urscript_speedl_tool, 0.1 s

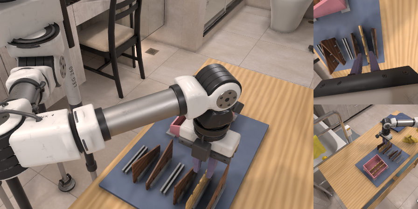R 104 531 410, 0 100 0, 85 0 -53, 20. Camera 640, 0 64 76, 100 0 0

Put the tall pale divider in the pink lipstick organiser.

speedl(in_tool([-0.001, 0.000, 0.075, 0.00, 0.00, 0.00]), a=5)
rq_move(209)
